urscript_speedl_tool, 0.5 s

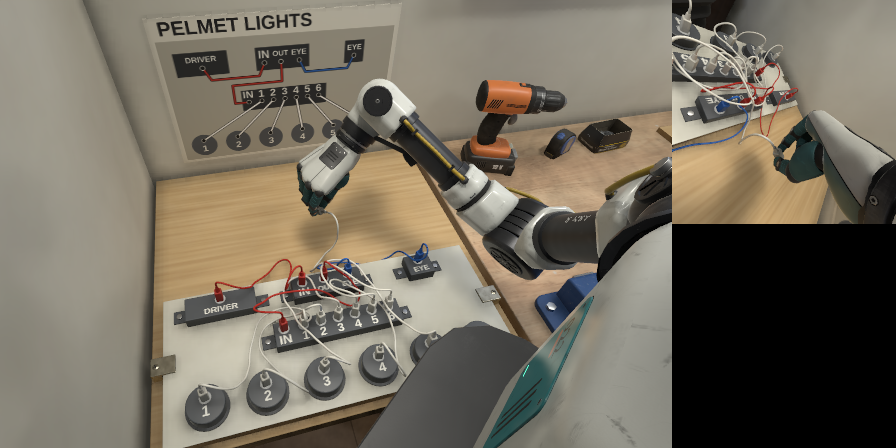R -10 569 548, -21 97 9, -68 -8 -73, 1, tips 14 34 124, 17 56 125, 7 45 63, -10 42 57, -22 41 52. Base. Camera 677, 3 74 67, 100 -4 0

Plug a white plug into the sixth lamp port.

speedl(in_tool([0.216, -0.031, -0.079, 0.05, 0.65, -0.01]), a=5)
rq_move(255)
set_thumb([0.000, 0.000, 0.000])
set_index([0.000, 0.000, 0.000])
set_middle([0.000, 0.000, 0.000])
set_ring([0.000, 0.000, 0.000])
set_little([0.000, 0.000, 0.000])
set_base([0.000, 0.000, 0.000])
